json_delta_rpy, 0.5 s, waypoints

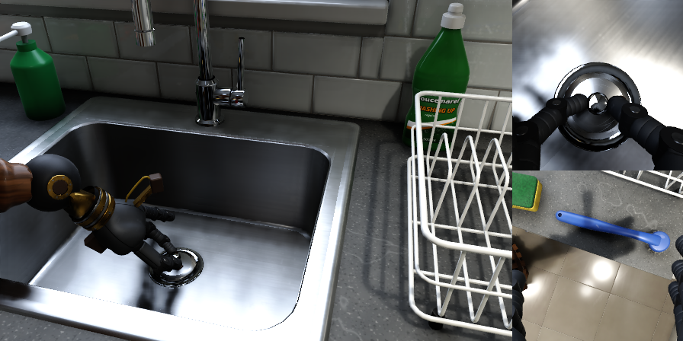R 692 -253 1115, 18 40 -90, 93 -37 2, 126, tips 0 -75 145, 23 74 147, 0 74 147, -23 74 147. L 522 426 767, 60 -8 -80, -13 -99 0, 16, tips 0 18 145, 23 -85 143, 0 -16 146, -23 -85 143. Camera 375 -125 1302, 41 72 -56, 86 -50 -2

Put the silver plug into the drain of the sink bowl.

{"right": {"position": {"x": 0.6, "y": 0.1, "z": -0.3}}, "left": {"position": {"x": -1.5, "y": 0.6, "z": 7.0}, "rotation": {"roll": -0.1, "pitch": 0.1, "yaw": 0.0}, "grip": 0.24, "thumb": {"thumb_x": 0.0, "thumb_y": 9.7, "thumb_z": 0.1}, "index": {"index_x": 0.0, "index_y": -4.8, "index_z": -3.7}, "middle": {"middle_x": 0.0, "middle_y": -9.8, "middle_z": 0.1}, "ring": {"ring_x": 0.0, "ring_y": -4.8, "ring_z": -3.7}}}
